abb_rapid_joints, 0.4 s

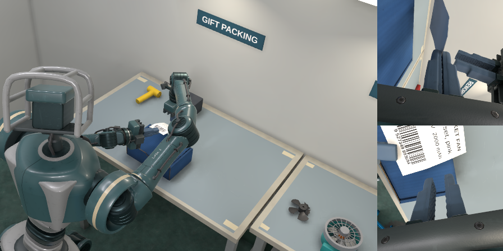R joints 107 3 -111 49 116 -86 -47, 580 -33 182, -1 1 -100, 100 -1 -1, 14. L joints 35 27 -57 120 -14 -58 150, 520 18 147, 91 -36 -19, 20 -1 98, 0. Torso joints 343. Base. Camera -525 -781 1312, 65 40 -65, 58 -81 9
T_ROB_R: MoveAbsJ [106.6,2.9,-110.5,49.4,116.3,-86.5,-46.6], vmax, fine, tool0;
T_ROB_R: g_MoveTo 14.0;
T_ROB_L: MoveAbsJ [34.6,26.9,-57.2,120.4,-13.8,-58.1,149.5], vmax, fine, tool0;
T_ROB_L: g_MoveTo 0.1;
Set_torso [342.8];
Set_base [0.0,0.0,0.0];

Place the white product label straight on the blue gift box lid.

T_ROB_R: MoveAbsJ [106.6,2.9,-110.6,49.5,116.3,-86.4,-46.6], vmax, fine, tool0;
T_ROB_L: MoveAbsJ [29.4,24.7,-60.3,124.6,-21.3,-62.1,150.7], vmax, fine, tool0;
T_ROB_L: g_MoveTo 0.0;
